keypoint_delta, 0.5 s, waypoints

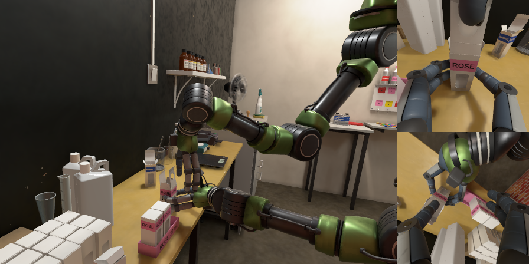R -26 277 628, 0 100 0, 37 0 -93, 90, tips 0 -54 146, 12 53 147, -12 53 147. L -69 370 687, -92 26 31, 32 0 95, 36, tips 0 26 145, 12 -27 147, -12 -27 147. Base. Camera 422, 1 21 98, 100 -5 0

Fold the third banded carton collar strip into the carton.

R497516501500500505500500496t500500500i500500500m500500500 L500500500495500486504500514t500495499i500505499m500505499 B500500500
